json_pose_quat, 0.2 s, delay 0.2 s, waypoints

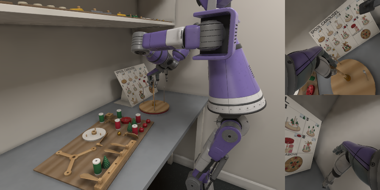R 490 -400 172, 27 -32 -91, 59 -69 42, 96, tips 15 -12 123, 21 106 124, 4 106 125, -13 107 122. L 429 -87 171, 1 2 -100, -100 -3 -1, 3, tips 16 -36 124, 24 -54 125, 6 -54 125, -10 -42 56. Base. Camera -135 899 501, 53 -78 -33, -84 -54 -4
{"right": {"position": [0.490, -0.400, 0.172], "rotation": [0.202, 0.917, 0.336, 0.072], "gripper": 0.096, "thumb": [0.015, -0.012, 0.123], "index": [0.021, 0.106, 0.124], "middle": [0.004, 0.106, 0.125], "ring": [-0.013, 0.107, 0.122]}, "left": {"position": [0.429, -0.087, 0.171], "rotation": [0.009, -0.716, 0.698, 0.003], "gripper": 0.003, "thumb": [0.016, -0.036, 0.124], "index": [0.024, -0.054, 0.125], "middle": [0.006, -0.054, 0.125], "ring": [-0.010, -0.042, 0.056]}, "base": [0.000, 0.000, 0.000]}

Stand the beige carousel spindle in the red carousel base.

{"right": {"position": [0.489, -0.400, 0.172]}, "left": {"position": [0.428, -0.089, 0.161], "rotation": [0.018, -0.716, 0.698, 0.000], "gripper": 0.000, "thumb": [0.016, -0.045, 0.121], "index": [0.022, -0.049, 0.123], "middle": [0.006, -0.050, 0.123]}, "base": [0.000, 0.000, -0.001]}
